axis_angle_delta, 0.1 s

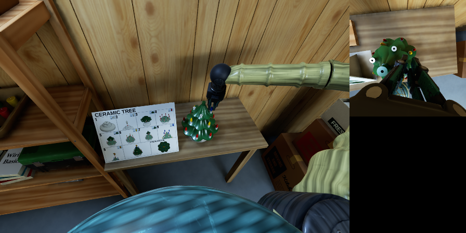R 623 -408 251, 20 -13 -97, -56 -83 0, 11. Base. Head -19 49. Camera 123 -26 847, 62 -21 -76, -32 -95 0

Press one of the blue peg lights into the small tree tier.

position: 0.0 0.0 -0.5; rotation: 0.81 -0.45 -0.38 0.1; gripper: 0.0
base: 0.0 0.0 0.0
head: 0.2 0.0
